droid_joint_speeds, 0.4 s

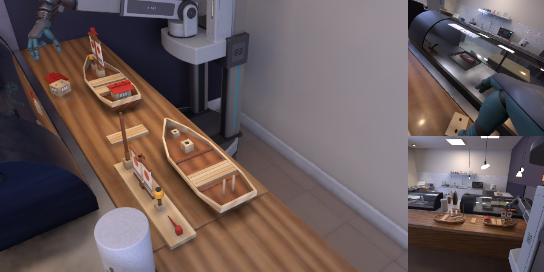R joints 1 103 177 26 -73 -12, 771 99 181, -10 31 -95, 96 29 -1, 90, tips 15 -5 122, 24 100 120, 7 101 123, -8 31 78, -18 32 70. Torso joints 554. Base. Camera 1055 1597 787, -47 -65 -60, -81 58 0

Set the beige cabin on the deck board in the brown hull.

[0.00, -0.32, -0.032, 0.16, 0.22, -0.28, 0.03, 0.000, 0.000, 0.000, 0.000, 0.000, 0.000, 0.000, 0.000, 0.000, 0.000, 0.000, 0.000, 0.000, 0.000, 0.000, 0.000, 0.000, 0.000, 0.000]
